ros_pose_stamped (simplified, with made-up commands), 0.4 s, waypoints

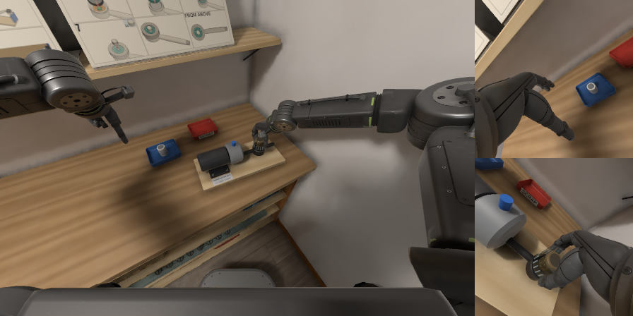R 596 -92 89, -2 -1 -100, 90 44 -2, 57, tips 13 5 105, 20 74 106, 5 74 106, -8 33 55, -18 33 50. L 477 335 246, 0 -1 -100, -78 -63 0, 81, tips 13 11 103, 20 -89 104, 5 -90 105, -8 -34 56, -18 -33 50. Base. Head 0 50. Camera 130 2 545, 64 0 -77, 0 -100 0
right_pose: {position: {x: 0.5958, y: -0.0924, z: 0.0886}, orientation: {x: -0.527, y: -0.850, z: 0.010, w: 0.005}}
right_gripper: {position: 0.0567}
right_thumb: {thumb_x: 0.0127, thumb_y: 0.0048, thumb_z: 0.1047}
right_index: {index_x: 0.0203, index_y: 0.0739, index_z: 0.1056}
right_middle: {middle_x: 0.0051, middle_y: 0.0742, middle_z: 0.1057}
right_ring: {ring_x: -0.0081, ring_y: 0.0334, ring_z: 0.0551}
right_little: {little_x: -0.0179, little_y: 0.0325, little_z: 0.0497}
left_pose: {position: {x: 0.4772, y: 0.3354, z: 0.2462}, orientation: {x: 0.902, y: -0.431, z: 0.000, w: 0.003}}
left_gripper: {position: 0.0806}
left_thumb: {thumb_x: 0.0127, thumb_y: 0.0106, thumb_z: 0.1032}
left_index: {index_x: 0.0197, index_y: -0.0890, index_z: 0.1043}
left_middle: {middle_x: 0.0055, middle_y: -0.0895, middle_z: 0.1052}
left_ring: {ring_x: -0.0080, ring_y: -0.0337, ring_z: 0.0558}
left_little: {little_x: -0.0182, little_y: -0.0329, little_z: 0.0500}
base: {forward: 0.0000, left: 0.0000, turn_left: 0.000}
head: {pan: -0.001, tilt: 0.879}

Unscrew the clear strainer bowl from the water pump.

right_pose: {position: {x: 0.5984, y: -0.0924, z: 0.0901}, orientation: {x: -0.865, y: -0.502, z: 0.003, w: 0.000}}
right_gripper: {position: 0.0565}
right_thumb: {thumb_x: 0.0126, thumb_y: 0.0048, thumb_z: 0.1047}
right_index: {index_x: 0.0203, index_y: 0.0737, index_z: 0.1056}
right_middle: {middle_x: 0.0050, middle_y: 0.0741, middle_z: 0.1057}
right_ring: {ring_x: -0.0082, ring_y: 0.0341, ring_z: 0.0552}
right_little: {little_x: -0.0177, little_y: 0.0325, little_z: 0.0498}
left_pose: {position: {x: 0.4774, y: 0.3344, z: 0.2465}, orientation: {x: 0.902, y: -0.431, z: 0.000, w: 0.003}}
left_thumb: {thumb_x: 0.0126, thumb_y: 0.0103, thumb_z: 0.1033}
left_index: {index_x: 0.0192, index_y: -0.0890, index_z: 0.1042}
left_middle: {middle_x: 0.0055, middle_y: -0.0895, middle_z: 0.1053}
left_ring: {ring_x: -0.0082, ring_y: -0.0339, ring_z: 0.0562}
left_little: {little_x: -0.0181, little_y: -0.0330, little_z: 0.0500}
base: {forward: 0.0001, left: 0.0000, turn_left: 0.000}
